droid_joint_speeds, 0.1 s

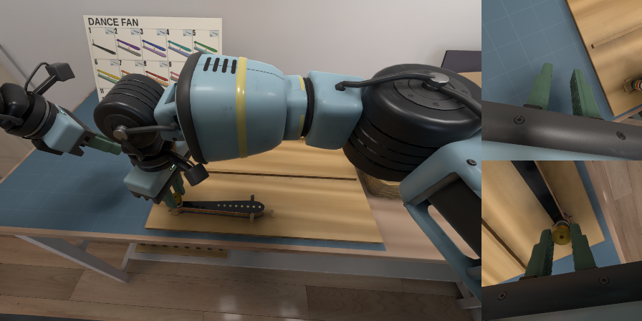R joints 127 -11 -93 80 -85 87 -164, 422 151 70, 0 1 -100, -97 26 0, 22. L joints 114 75 -74 122 -94 68 12, 507 301 123, 41 -30 -86, -58 -81 0, 24. Torso joints 336. Base. Camera 215 4 433, 65 4 -76, 6 -100 0

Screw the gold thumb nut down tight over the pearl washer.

[-0.03, 0.00, -0.02, 0.00, -0.02, -0.02, -0.04, 0.85, 0.00, 0.00, 0.00, 0.00, 0.00, 0.00, 0.00, 0.78, 0.000, 0.000, 0.000, 0.00]
